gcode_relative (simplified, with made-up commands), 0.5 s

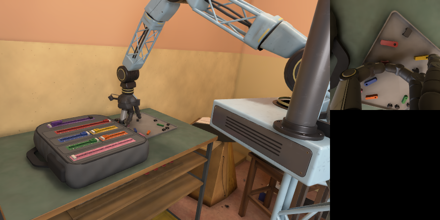R 751 302 736, 9 -5 -99, 78 -62 10, 0, tips 0 -12 157, 30 116 165, 0 9 160, -30 111 168. Base. Camera -307 629 1184, 85 -44 -30, -43 -90 9

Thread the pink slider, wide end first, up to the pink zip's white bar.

G91 G1 X-1.7 Y-0.2 Z33.9 A0.0 B0.0 C0.2 S0.0
M100 (thumb) 0.0 3.0 -0.9
M100 (index) 0.0 -4.0 3.2
M100 (middle) 0.0 -5.1 -2.8
M100 (ring) 0.0 -9.1 6.3
